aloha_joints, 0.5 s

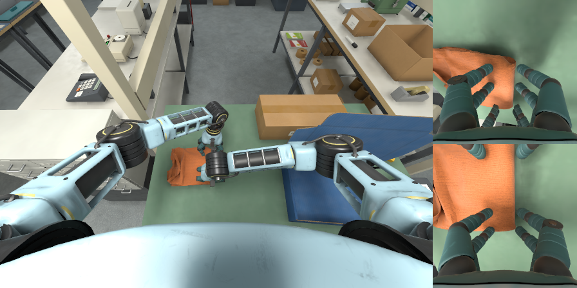R joints 55 19 -102 104 -140 71 6, 335 27 47, 17 13 -98, 0 -99 -14, 38, tips 18 -27 131, 19 27 131, -19 27 131, -19 -27 131. L joints 59 3 -87 56 -113 86 -34, 454 31 47, -17 14 -97, 0 -99 -14, 38, tips 18 27 131, 19 -27 131, -19 -27 131, -19 27 131. Torso joints 813. Base. Head 0 60. Camera 121 0 696, 50 0 -87, 0 -100 0
[1.025, 0.060, -1.519, 0.975, -1.980, 1.501, -0.602, 0.34, 0.018, 0.027, 0.131, 0.019, -0.027, 0.131, -0.019, -0.027, 0.131, -0.019, 0.027, 0.131, 0.958, 0.324, -1.772, 1.810, -2.437, 1.244, 0.110, 0.34, 0.018, -0.027, 0.131, 0.019, 0.027, 0.131, -0.019, 0.027, 0.131, -0.019, -0.027, 0.131, 0.813, 0.000, 0.000, 0.000, 0.000, 1.050]

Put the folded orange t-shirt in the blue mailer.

[1.007, 0.038, -1.530, 0.926, -1.987, 1.470, -0.619, 0.34, 0.018, 0.027, 0.131, 0.019, -0.027, 0.131, -0.019, -0.027, 0.131, -0.019, 0.027, 0.131, 0.938, 0.314, -1.786, 1.769, -2.456, 1.212, 0.104, 0.34, 0.018, -0.027, 0.131, 0.019, 0.027, 0.131, -0.019, 0.026, 0.131, -0.019, -0.027, 0.131, 0.813, 0.000, 0.000, 0.000, -0.002, 1.049]
